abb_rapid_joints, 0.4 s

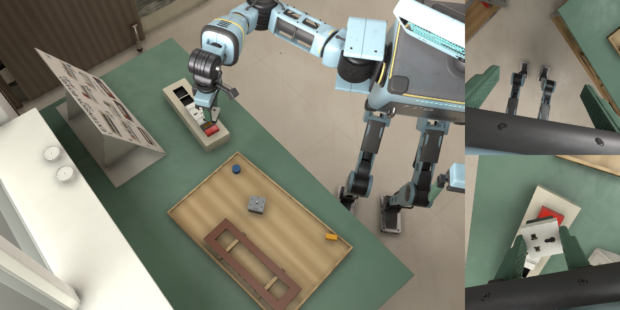R joints 115 119 -75 106 -84 98 82, 231 -653 134, 0 0 -100, 100 -8 0, 44. L joints 148 15 -88 91 -65 97 -102, 462 17 260, 0 0 -100, 0 -100 0, 110. Torso joints 340. Base. Camera 1002 -358 1204, -50 -16 -85, -23 97 -4
T_ROB_R: MoveAbsJ [114.9,119.0,-74.7,105.5,-84.3,98.2,81.7], vmax, fine, tool0;
T_ROB_R: g_MoveTo 43.8;
T_ROB_L: MoveAbsJ [147.5,14.7,-88.5,90.7,-64.8,97.3,-101.9], vmax, fine, tool0;
T_ROB_L: g_MoveTo 110.0;
Set_torso [339.5];
Set_base [0.0,0.0,0.0];

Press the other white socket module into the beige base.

T_ROB_R: MoveAbsJ [113.2,122.6,-76.8,90.6,-85.9,96.0,91.9], vmax, fine, tool0;
T_ROB_R: g_MoveTo 34.2;
T_ROB_L: MoveAbsJ [147.7,14.6,-88.4,90.6,-64.8,97.5,-101.9], vmax, fine, tool0;
Set_torso [337.8];
Set_base [-0.1,0.1,0.0];
